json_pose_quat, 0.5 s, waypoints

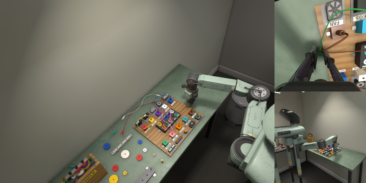R 663 -258 41, -1 0 -100, 23 97 0, 19. Base. Camera 267 515 1129, 53 -42 -73, -72 -68 -14
{"arm": {"position": [0.663, -0.258, 0.041], "rotation": [0.003, -0.115, -0.993, -0.001], "gripper": 0.019}, "base": [0.000, 0.000, 0.000]}

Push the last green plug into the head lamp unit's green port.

{"arm": {"position": [0.661, -0.266, 0.029], "rotation": [-0.001, -0.118, -0.993, 0.000]}}
